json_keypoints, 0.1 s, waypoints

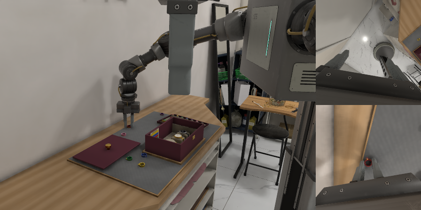R 594 -402 23, 0 0 -100, -100 0 0, 22. L 396 511 492, 0 0 -100, 0 -100 0, 110. Base. Camera 408 815 552, 3 -95 -32, -100 -4 2
{"right": {"points": [594.3, -401.9, 143.1, 615.1, -402.0, 23.0, 573.5, -401.9, 23.1]}, "left": {"points": [395.9, 511.5, 612.4, 395.9, 446.5, 492.4, 395.8, 576.5, 492.3]}, "base": [0.0, 0.0, 0.000]}

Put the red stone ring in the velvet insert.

{"right": {"points": [555.3, -423.2, 173.1, 565.1, -422.5, 53.0, 545.2, -424.6, 53.1]}, "left": {"points": [395.8, 511.3, 611.5, 395.7, 446.3, 491.6, 395.7, 576.3, 491.5]}, "base": [0.3, 0.0, -0.001]}
